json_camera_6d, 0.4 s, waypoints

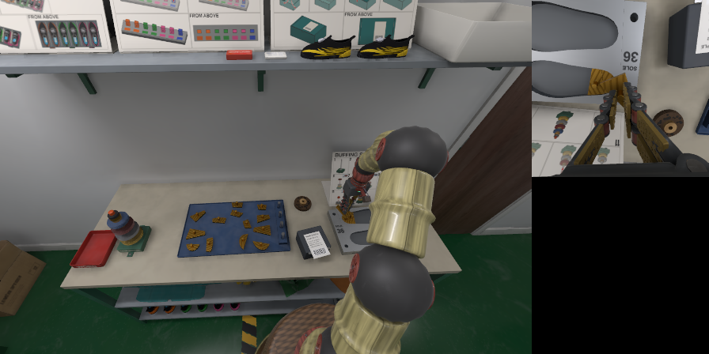R 378 146 998, -2 70 71, -98 13 -15, 10. Base. Camera 950, 0 -70 -72
{"arm": {"position": [0.378, 0.146, 0.998], "rotation": [0.197, 0.701, -0.685, -0.980, 0.130, -0.148], "gripper": 0.010}, "base": [0.000, 0.000, 0.000]}

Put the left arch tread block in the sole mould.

{"arm": {"position": [0.473, 0.164, 1.031], "rotation": [-0.165, 0.703, -0.692, -0.986, -0.121, 0.112], "gripper": 0.007}, "base": [0.000, 0.000, 0.000]}
